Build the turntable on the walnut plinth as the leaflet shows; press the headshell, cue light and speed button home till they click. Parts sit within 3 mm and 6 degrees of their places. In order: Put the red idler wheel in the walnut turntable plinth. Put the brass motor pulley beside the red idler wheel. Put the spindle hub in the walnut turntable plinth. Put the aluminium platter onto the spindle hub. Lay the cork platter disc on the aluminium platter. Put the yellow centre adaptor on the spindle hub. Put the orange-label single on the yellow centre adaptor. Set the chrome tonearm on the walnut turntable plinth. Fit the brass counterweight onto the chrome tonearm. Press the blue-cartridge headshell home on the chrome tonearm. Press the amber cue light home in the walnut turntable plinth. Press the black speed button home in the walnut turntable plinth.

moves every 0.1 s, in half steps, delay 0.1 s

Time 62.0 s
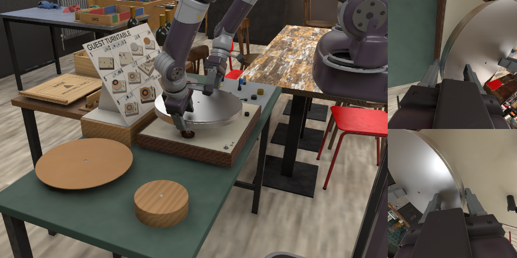C527 R519618551479586453533551579061e569514557 L497617496517587547532450581060e520506459

B501493500
B501494500
B501495500
B501495500
B501496500
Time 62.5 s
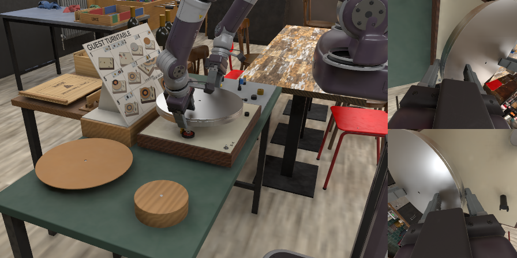C527 R520618554479586453533551579061e570514561 L498617499517587547532450581060e521506462

B501497500
B501497500
B501497500
hold
hold
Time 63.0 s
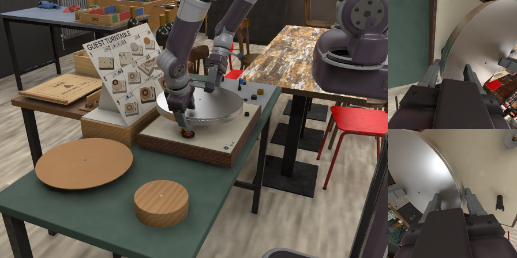C527 R520618556479586453533551579061e570514562 L498617501517587547532450581060e521506463

B500499500
B500498500
B500496500
B501494500
B501494500
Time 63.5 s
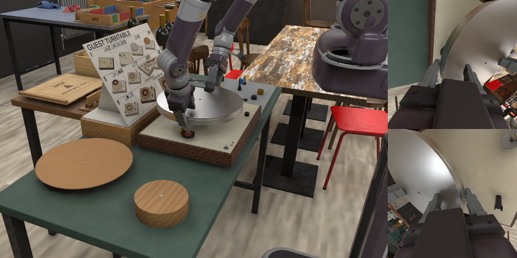C527 R520618556479586453533551579061e570514563 L498617501517587547532450581060e521506464

hold
hold
hold
hold
hold
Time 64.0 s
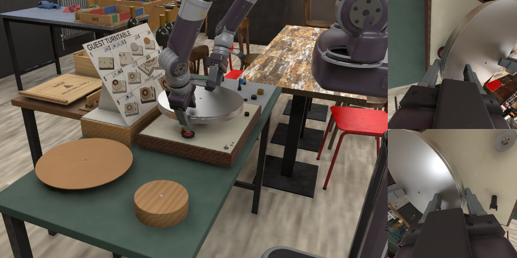C527 R520618558479586453533551579061e571514564 L499617503517587547532450581060e521506466

hold
hold
hold
hold
R500504494 L510504518
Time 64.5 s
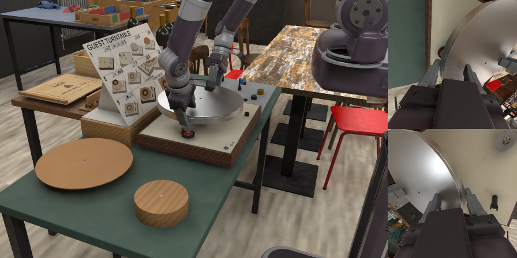C527 R520618558479586453533551579061e571514564 L498617503517587547532450581060e521506466

R502518499 L511516524
R501526498 L509522522
R500524492 L507522517
R498512488 L508510512
hold
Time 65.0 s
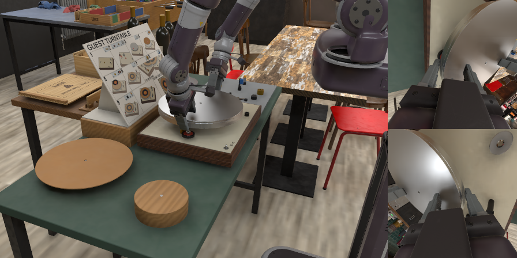C527 R521623560479586453533552579061e570520566 L499623505517587547532450581060e521512467

hold
hold
hold
hold
hold
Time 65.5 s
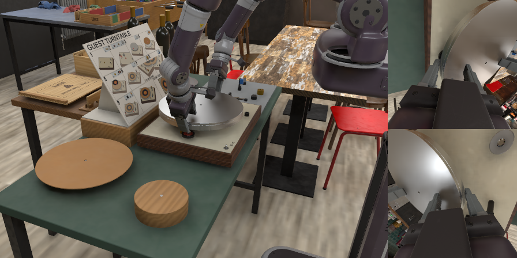C527 R521624560480586453532551579061e570520566 L499624505517587547532450581060e521512467

L507492510
hold
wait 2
R500500485 L507498510
R502506485 L509504510
R500510485 L509508510
